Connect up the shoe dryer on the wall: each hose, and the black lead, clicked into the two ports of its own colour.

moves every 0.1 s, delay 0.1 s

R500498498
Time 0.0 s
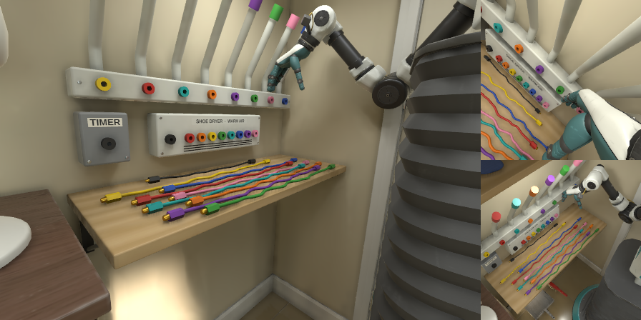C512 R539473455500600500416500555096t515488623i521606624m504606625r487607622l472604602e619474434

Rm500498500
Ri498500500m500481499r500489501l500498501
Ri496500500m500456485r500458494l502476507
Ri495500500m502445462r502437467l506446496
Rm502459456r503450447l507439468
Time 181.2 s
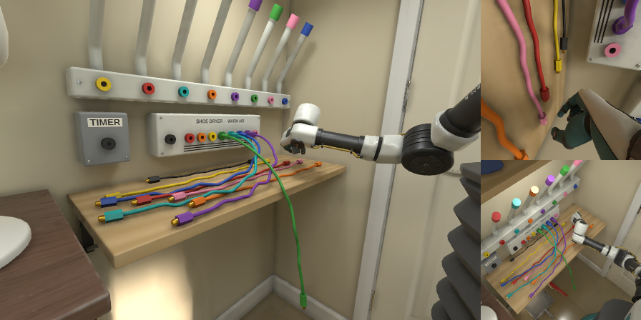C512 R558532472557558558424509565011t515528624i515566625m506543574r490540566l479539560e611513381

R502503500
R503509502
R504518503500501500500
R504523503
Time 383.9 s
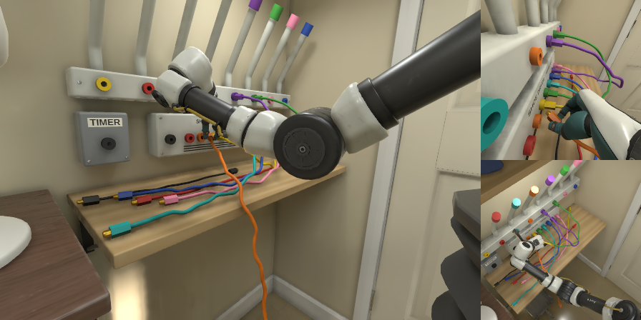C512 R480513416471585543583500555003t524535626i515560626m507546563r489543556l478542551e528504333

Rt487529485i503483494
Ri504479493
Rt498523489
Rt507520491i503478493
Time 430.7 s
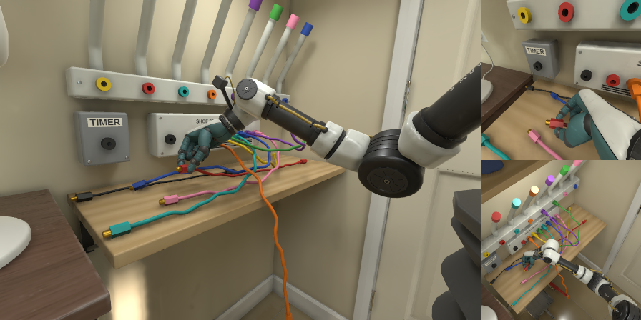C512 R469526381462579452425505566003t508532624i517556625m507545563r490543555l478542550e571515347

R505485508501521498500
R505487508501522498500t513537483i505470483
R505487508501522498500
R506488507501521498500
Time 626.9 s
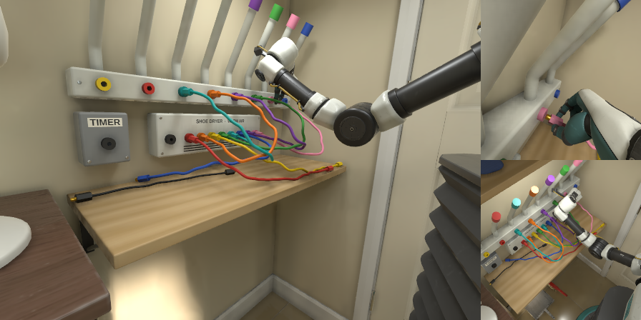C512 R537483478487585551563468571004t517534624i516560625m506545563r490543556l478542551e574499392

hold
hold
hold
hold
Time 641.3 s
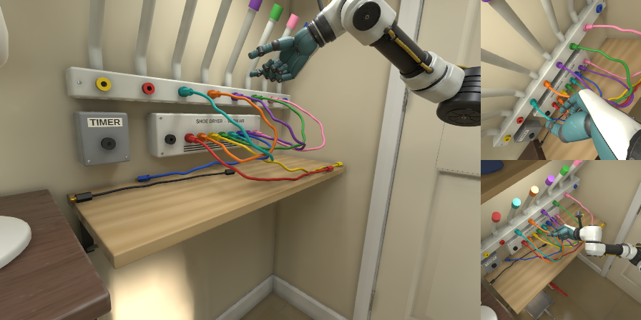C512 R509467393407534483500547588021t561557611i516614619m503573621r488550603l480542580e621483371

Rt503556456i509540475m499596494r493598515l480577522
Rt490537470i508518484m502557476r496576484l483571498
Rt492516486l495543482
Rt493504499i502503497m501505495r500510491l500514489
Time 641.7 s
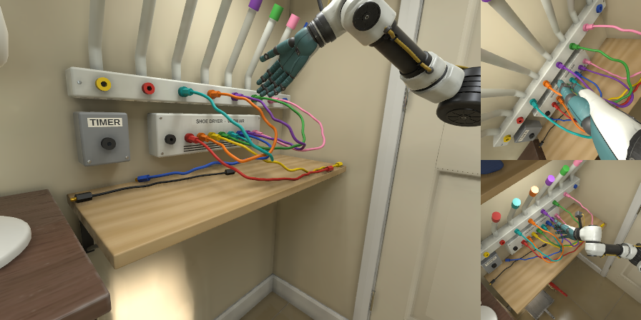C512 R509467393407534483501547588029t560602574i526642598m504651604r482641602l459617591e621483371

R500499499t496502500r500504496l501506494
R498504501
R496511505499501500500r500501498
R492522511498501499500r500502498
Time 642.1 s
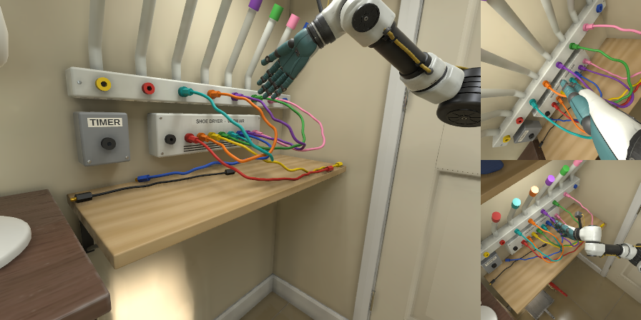C512 R508469394407534483501547588029t556604574i526644597m504653602r482645598l460623585e620485370

R489531517497500498500
R487536521497500498500t501500500r500501498
R487536523r500502498
R487533524
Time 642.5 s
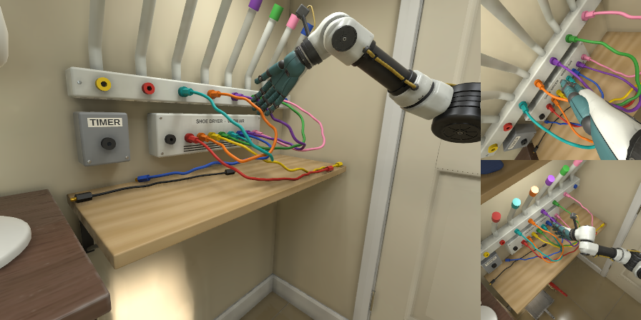C512 R503483403408535481502551586030t557604574i526644597m504653602r482644599l460623585e614494366

R487530524r500501498
R487527523t499500500r500502498
R488524522
R490519518r500501498
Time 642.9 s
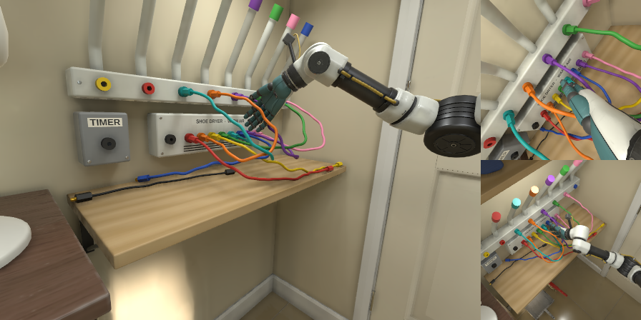C512 R499493411408535481502551586029t556604574i526644597m504653602r482645598l460623585e607499361

R492513515r500502498l501500500
R494508510
R496505507500500500500r500502497
R498502503r500502498
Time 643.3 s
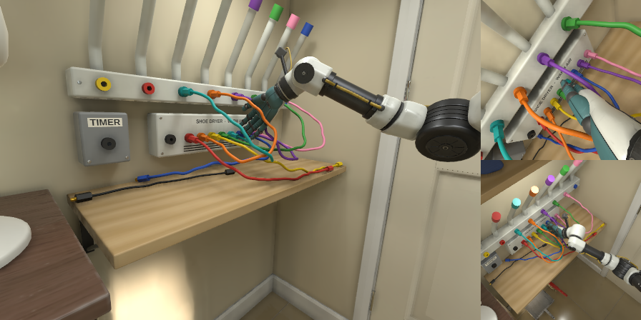C512 R496498416408535482502551586029t556604574i526644597m504653602r482645598l461623585e602500360

R500500502
R501499500500500500500r500502497
Rr501502496
hold
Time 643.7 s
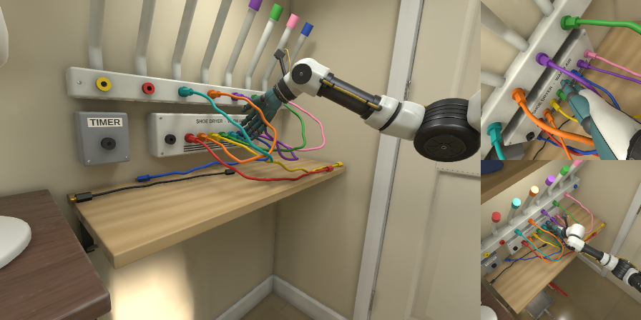C512 R496498416408536482503551586029t556604574i526644597m504653602r482644599l460623585e602500359

R500499499r501502496l499500500
Rr500502496
Rr500502496
R499499499r500502495
R498499499r501503493
R497499500r501505491
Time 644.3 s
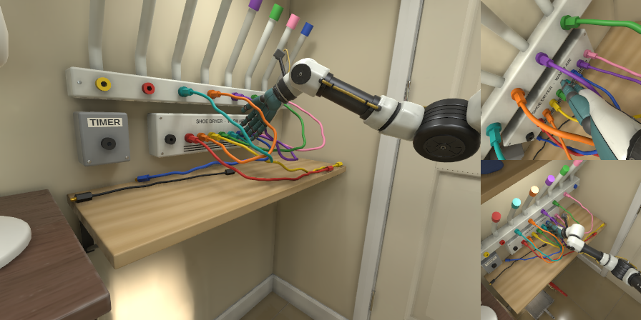C512 R496498417408536482503551586029t556604574i526644597m504653602r482646595l460623585e601500359

R497498501r501502495
R497498502r501500499
R497498502r501498502
R497498502r501500502
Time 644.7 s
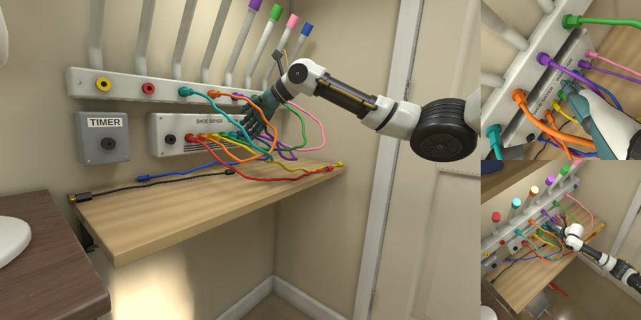C512 R495498418408536482503551586029t556604574i526644597m504653602r482647591l460623585e599500358

R497498502r502499503
R496498502r502499504
Rr502498504
Rm503501499r501498504
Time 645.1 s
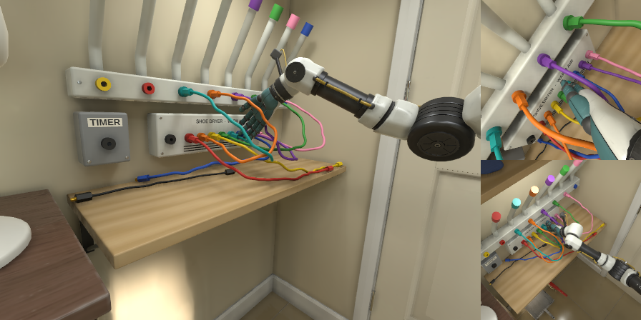C512 R494498418408536483505551586029t556604574i526644597m502653603r482647594l460623585e597500358

R498500500m504501499r501497504
Rr501497504
Rm505501498r502497504
R498500499m505502498r502497504
R500500496r502497504
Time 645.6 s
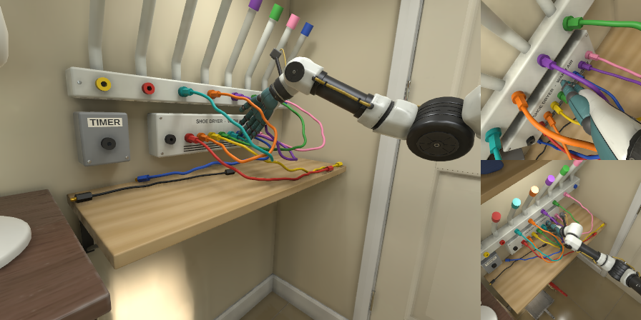C512 R494498419408536483505551586030t556604574i526644597m506654601r482646597l460623585e597500358

R502499494m499500500
R502500494m498499501
R501500495m498499501r501496504
R499500497r500496504
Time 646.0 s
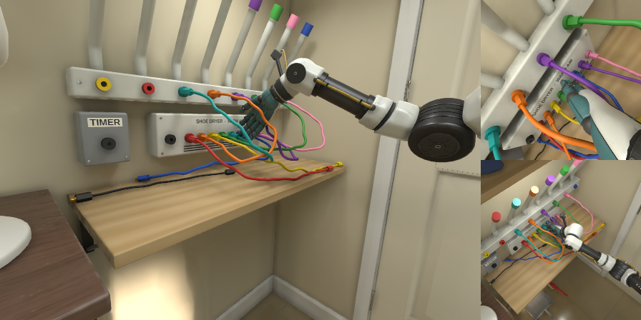C512 R495499418408536483504550586030t556604574i526644597m506654601r484646597l460623585e598500358

R497500499m498499501r499496504
R495499501
R494499502r499497503
R493500502m499500500r499497503
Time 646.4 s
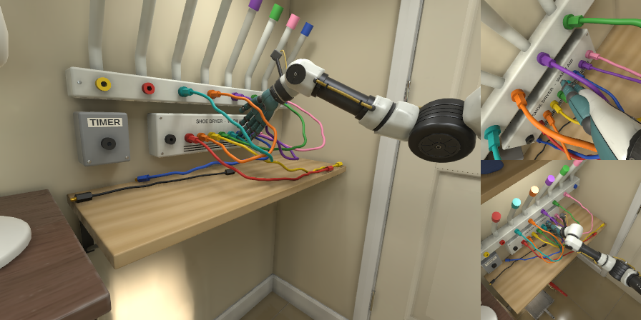C512 R494499418408536483504550586030t556604574i526644597m504653602r482645598l460623585e597500358

R493501502r501497503
R493501502
R494501502
Rr505499502
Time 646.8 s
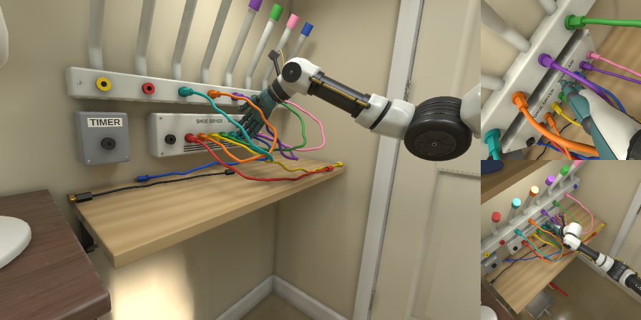C512 R493499419409537484505550586030t556604574i526644597m504654601r479643598l460623585e594499357

Rr506500501
Rm500499501r507500501
Rr508500501
Rr509500500
R498499498
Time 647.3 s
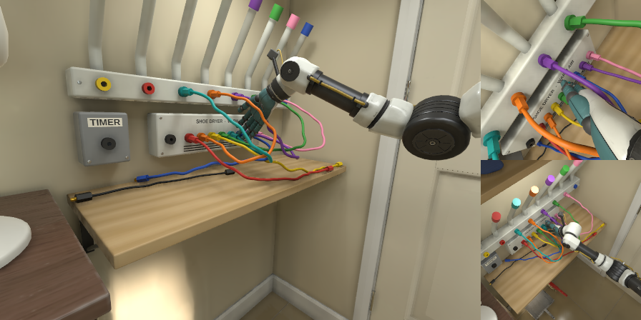C512 R493499420409538484506551586030t556604574i526644597m504654602r479643599l460623585e593499357

R503495495r510501500
R505491495r510501500
R503488497
R499489500r503499500
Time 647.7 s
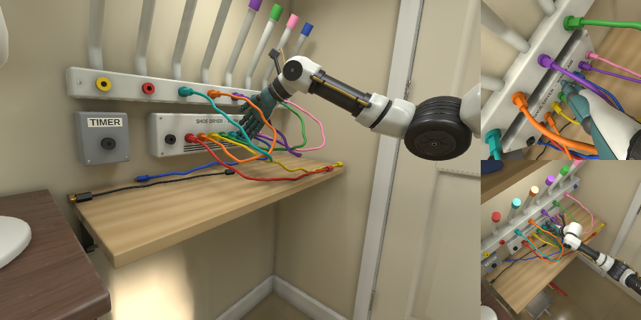C512 R494497419408536483504551586029t556604574i526644597m504653602r489644599l460623585e596499358

R498492503r495500500
R498496504m500501500r494499500
R498498502r495499500
hold
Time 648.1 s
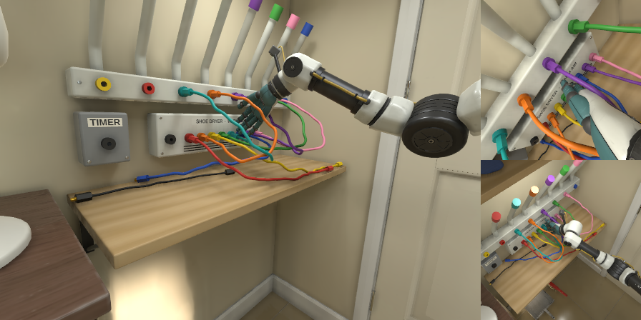C512 R493496420408535482502551586030t556604574i526644597m504654602r484640603l460623585e595498359

Rr499505494
hold
hold
hold
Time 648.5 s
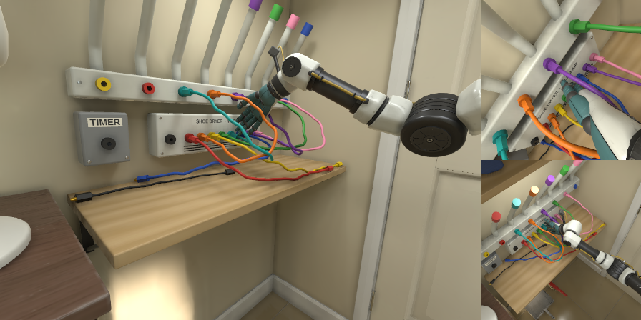C512 R493495420408535482502551586030t556604574i526644597m504654602r483642602l460623585e595498359

R501499501500504500500r500499500
R501499504500507500500r500503496
R501500504500506500500
R501499503
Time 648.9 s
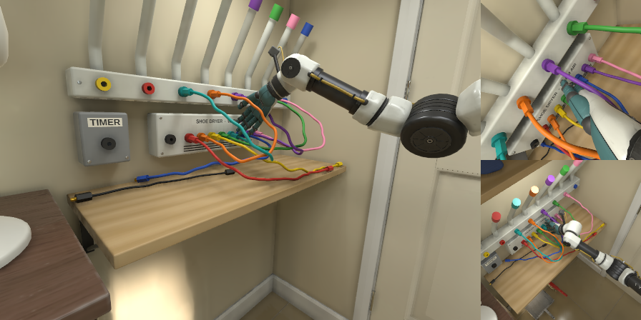C512 R493496422407535487508551586030t556604574i526644597m504654602r483641602l460623585e593498357

hold
Rr499503496
Rr500499500
Rr499503496
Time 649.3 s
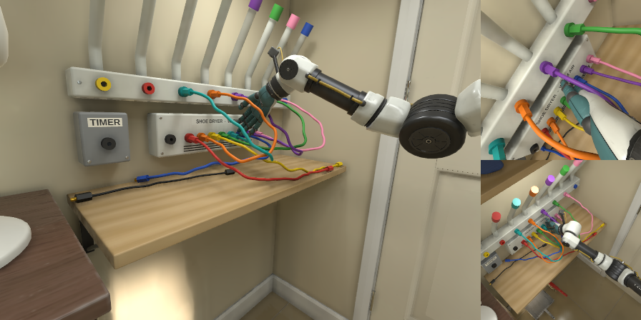C512 R493496422407535488508551586030t556604574i526644597m504654602r483642601l460623585e593498357

hold
hold
R500499498
R498500497r500503496
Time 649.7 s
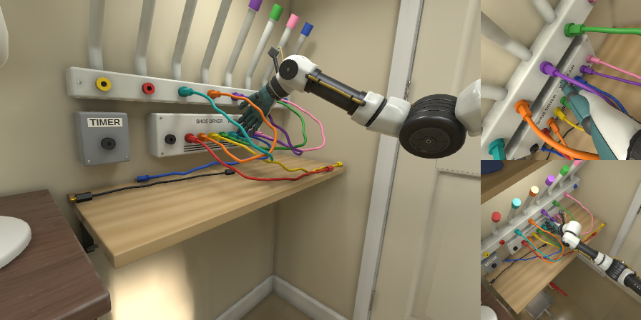C512 R493496422407535488508551586030t556604574i526644597m504654602r482642601l460623585e593498357

R497500498
R496499499
R496499501r500503496
R495499501r500500499
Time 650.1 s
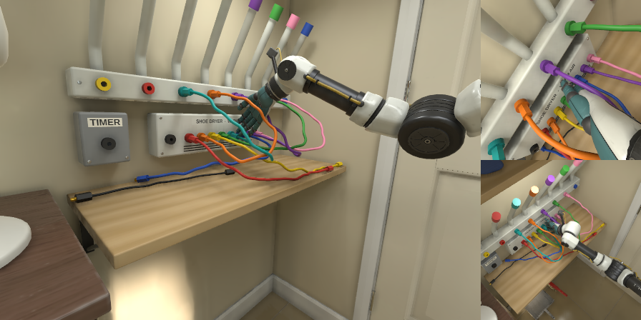C512 R491496423407536488508551586030t556604574i526644597m504654602r482642601l460623585e591498357

R495500502r500503495
R494500502r501504494
R493501502r502504493
R494501502r504504494
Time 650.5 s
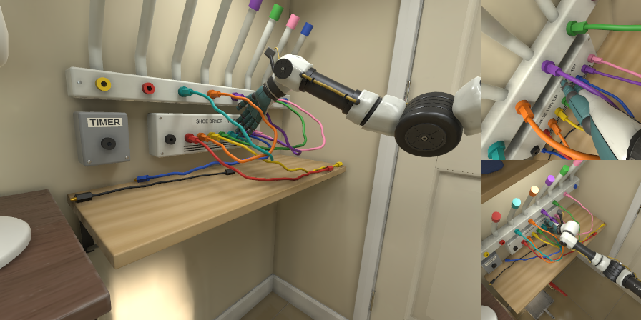C512 R490496423408537489510551585030t556604574i526644597m504654602r478644599l460623585e588497356

Rr505503494
R496502502
Rr506501497
Rr507500498
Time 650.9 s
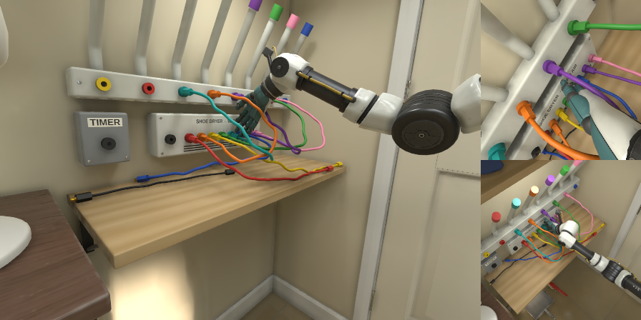C512 R489497424408537490511551585030t556604574i526644597m504654602r478645595l460623585e586497355

Rr507501497
Rr508501498
Rr508502499
Rr509501501
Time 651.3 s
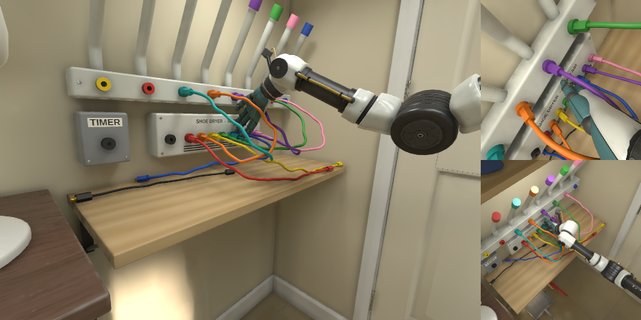C512 R489497424408537490511552585030t556604574i526644597m504654602r480646593l460623585e586497355

hold
Rr509500501
Rr509500502
R498500499503497503500r509500502
R499501498505496505500r509500502
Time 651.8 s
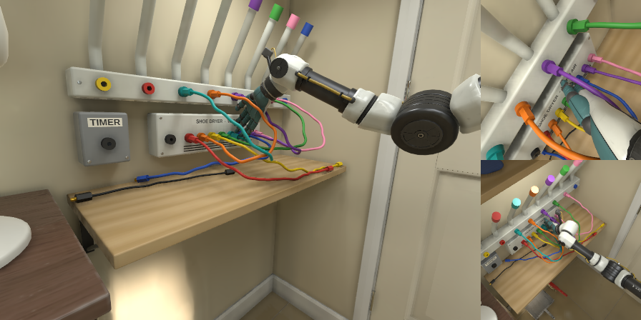C512 R490497424408537491512551585030t556604574i526644597m504654602r481646595l460623585e587497355

R499503497508494506500
R499504497509493507500r510499502
R497504498508492506500r510499502
R495504499506493506500
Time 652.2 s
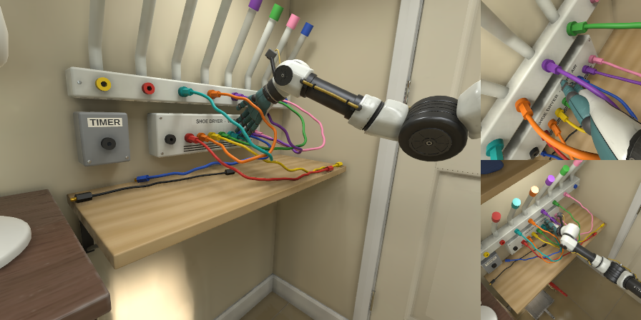C512 R491498422406534491508544589030t556604574i526644597m504654602r482647595l460623585e591500355

R493503501504493505500r511497503
Rr503497503
Rm500497503r500498503l503500501
Rm499497503r499498503l505500501
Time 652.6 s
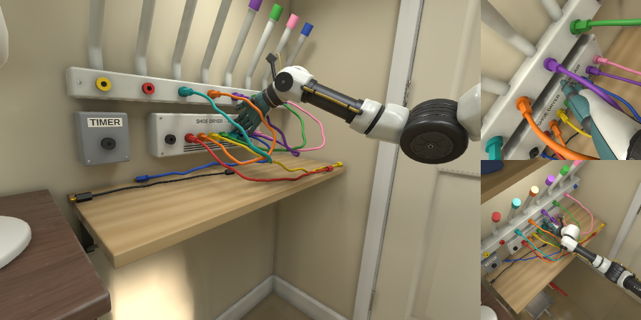C512 R489499423406533489504542590030t556604574i526644597m505654602r491646596l456623584e592501355

Rm499498501r498497504l506500501
Rm498501498r497498503
Rr496498502l507500501
Rm498500499r496498502
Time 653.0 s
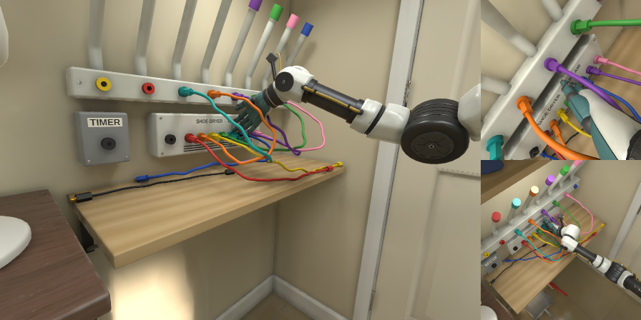C512 R489498423406532489503542591030t556604574i526644597m504653601r489647596l460623585e592501355

Rr495497503
Rm500500501r494498502l500499500
Rm501500501r494497503l497500499
Rm501500501r494498501
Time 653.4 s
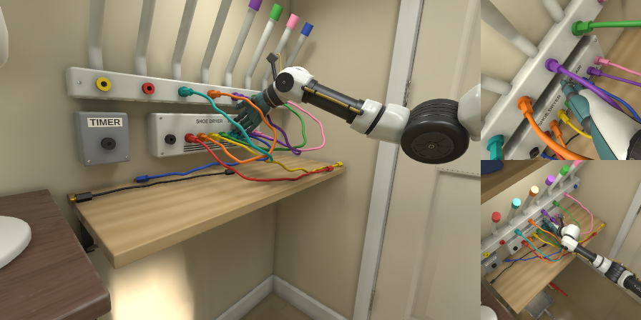C512 R489498423406532489503541591030t556604574i526644597m504653602r487645598l463622586e592501355

R500498495498498501500r493498501
R503496491497498501500r493498501
R509490485495497500500r492498500l499500500
R515483480494497499500r491498500
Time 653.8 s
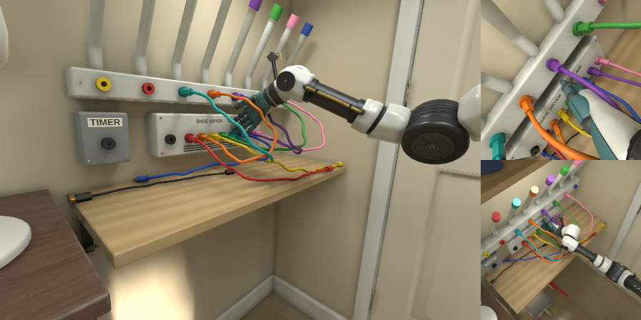C512 R491496420406532486501543590029t556604574i526644597m504653602r482643601l460623585e594501356

R521475475495498498500r492500498
R523469471497499499500r499503496
R523467468498499499500r504504496
R522465466r505504496
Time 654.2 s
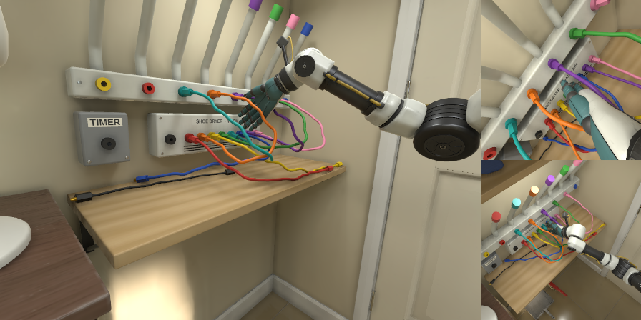C512 R499486410407533484501547588029t556604574i526644597m504653602r480643601l460623585e605499361

R521463467r503503496
R521462468r501503497
R520463471
R518465473r500503496
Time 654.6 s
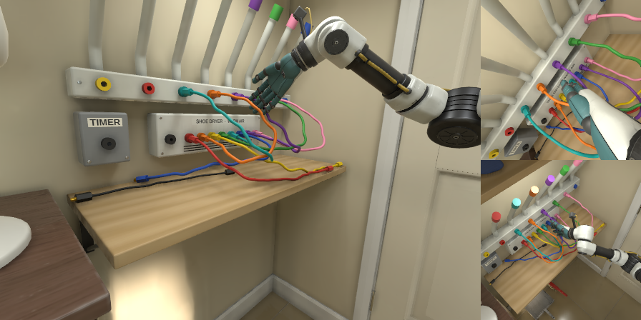C512 R505475400407533484501547588029t556604574i526644597m504653602r482644599l460623585e616491367

R514471479
R510478485
R505488491r500502498
R502493496r500503496
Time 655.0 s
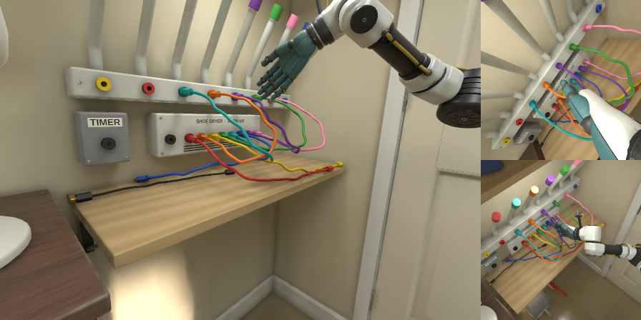C512 R509467394407533483501547588029t556604574i526644597m504653602r482644599l460623585e622483371

Rr500502497
Rr500501498
Rr500499501
R501498498
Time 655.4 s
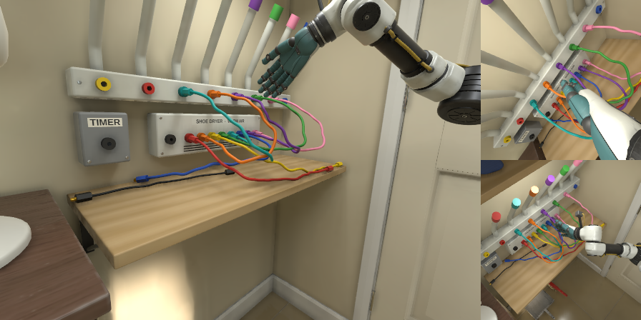C512 R509466394407533483501547588029t556604574i526644597m504653602r482646596l460623585e622482371

hold
hold
hold
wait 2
R499497499
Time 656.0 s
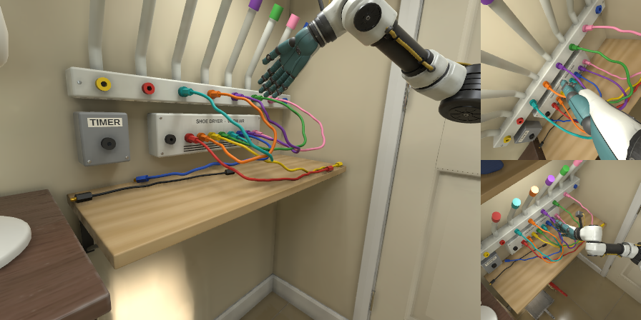C512 R509467394407533483501547588029t556604574i526644597m504653602r482645598l460623585e623482372

hold
hold
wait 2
Rt505496502i499497503m500497503
R500498498t521476515i496488512m499474518r500486512l500497504
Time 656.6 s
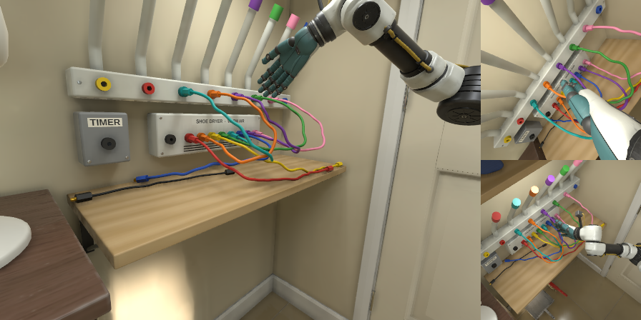C512 R509466394407533483501547588030t557603574i526643598m504653603r482645598l460623585e621483371

Rt519446534i491475521m500421518r503445523l503473517
Rt492420546i490468522m501399480r506407499l513432510
Rt447410536i494474515m503424452r507415459l518423478
Rt445438518i497485507r505453451l512448461
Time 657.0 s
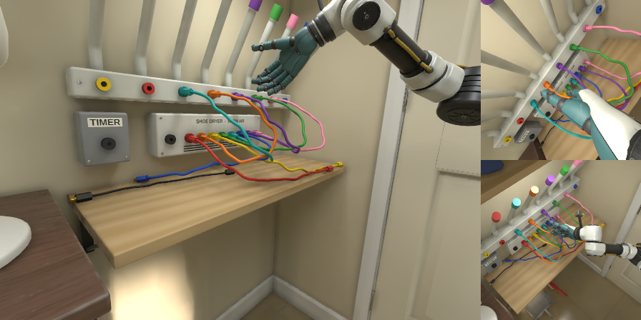C512 R509466394407533483501547588040t557524622i516611622m505548594r488551600l470555596e621483371

Rt463463501l508485467
Rl504499487
Rt492498499i500498501m500500499r500500494l501500494
R500501496501501499500t494511501i500489502
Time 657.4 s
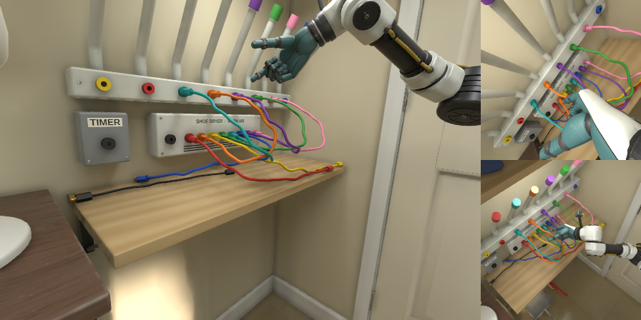C512 R509466394407533483501547588070t519489624i515605624m507543575r490540569l478539562e621483371

R500504492501502497500t496512501i500489502
R499508487503504495500t499512500i500486501
R498511483504506492500t500509500i500489500
R497514479505508489500t500510500i500490500
